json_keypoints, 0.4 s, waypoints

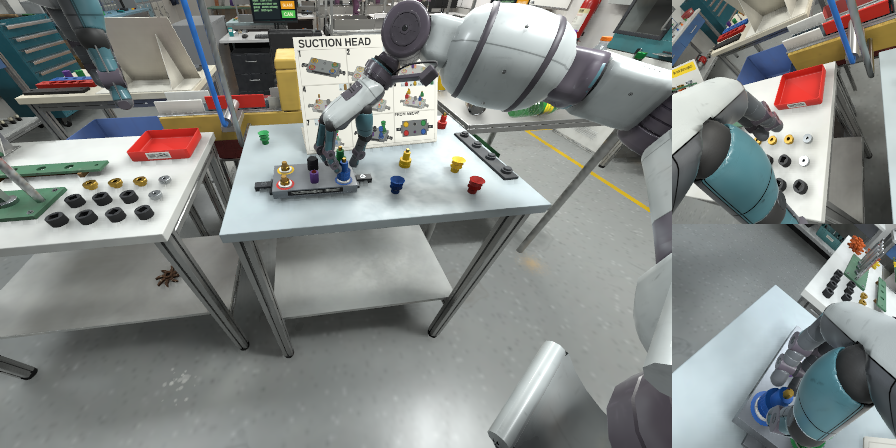R 619 -377 80, 1 -1 -100, 37 93 0, 22, tips 22 37 153, 34 79 154, 9 79 154. L 768 -45 265, 0 0 -100, -100 0 0, 119, tips 22 14 152, 30 -130 154, 6 -130 154. Base. Camera 240 -51 377, 55 -44 -71, -62 -78 0
{"right": {"points": [617.7, -376.5, 200.3, 610.8, -396.7, 80.4, 626.4, -358.2, 80.3], "thumb": [21.5, 37.2, 153.0], "index": [33.9, 79.1, 154.2], "middle": [9.2, 79.1, 154.3]}, "left": {"points": [767.7, -45.2, 385.4, 698.3, -45.2, 265.3, 837.3, -45.2, 265.5], "thumb": [21.5, 13.5, 151.9], "index": [29.9, -129.7, 153.6], "middle": [5.8, -130.2, 154.5]}, "base": [0.0, 0.0, 0.000]}

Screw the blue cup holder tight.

{"right": {"points": [620.7, -375.1, 199.6, 629.5, -394.9, 79.8, 611.4, -358.0, 79.4], "thumb": [21.7, 37.2, 153.0], "index": [33.9, 79.2, 154.2], "middle": [9.2, 78.6, 154.4]}, "left": {"points": [768.1, -45.1, 384.9, 698.5, -45.1, 265.0, 837.5, -45.2, 264.9]}}
